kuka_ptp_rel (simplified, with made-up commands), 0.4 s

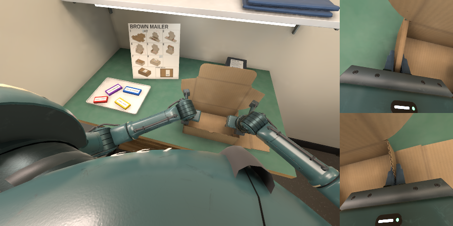R joints 43 29 -69 92 24 -67 55, 530 -108 18, 52 7 -85, 13 -99 0, 2. L joints 23 18 -47 100 5 -84 55, 483 109 21, 51 6 -86, 14 -99 1, 13. Torso joints 449. Base. Head 24 53. Camera 91 30 569, 55 24 -80, 41 -91 0

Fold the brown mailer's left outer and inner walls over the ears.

R: PTP_REL {A1 -0.13, A2 0.19, A3 0.00, A4 0.40, A5 -0.24, A6 -0.06, A7 0.20}
R: GRIP(0.0)
L: PTP_REL {A1 0.71, A2 0.32, A3 0.92, A4 3.76, A5 0.87, A6 -3.92, A7 -0.86}
L: GRIP(12.7)
SET_torso({t1 0.8})
SET_base({forward 0.1, left -0.2, turn_left -0.05})
